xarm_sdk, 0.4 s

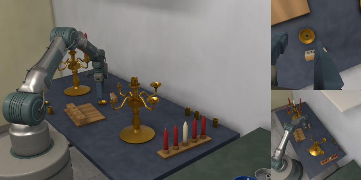R 649 405 76, 13 12 -98, 69 70 18, 70. Base. Camera -338 -1149 841, 58 72 -39, 77 -64 -5
arm.set_servo_cartesian([648.7, 404.9, 75.6, 169.9, 0.3, 135.2])
arm.set_gripper_position(666)
base.move(0.0, 0.0, 0.0)

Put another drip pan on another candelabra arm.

arm.set_servo_cartesian([649.4, 402.4, 75.1, 170.0, 0.2, 135.3])
base.move(0.0, -0.2, 0.0)
